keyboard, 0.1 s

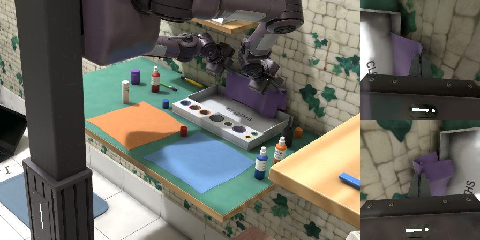R 361 719 1596, 54 64 54, -46 77 -45, 2. L 227 720 1730, 55 64 53, 46 -76 45, 2. Base. Camera 852, 2 48 88, 100 -5 0

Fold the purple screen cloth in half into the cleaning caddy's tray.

R> x1 L> x1
